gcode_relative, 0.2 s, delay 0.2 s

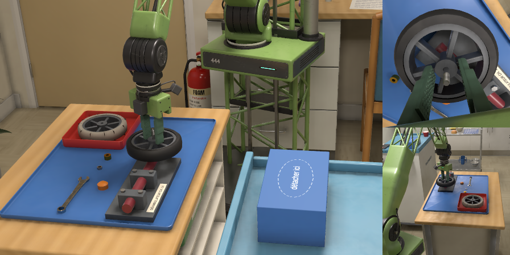R 825 104 831, 0 0 -100, 21 98 0, 37. Base. Camera 2039 1010 1600, -75 -49 -44, -52 85 -6

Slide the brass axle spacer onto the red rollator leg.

G91 G1 X-0.1 Y0.0 Z14.9
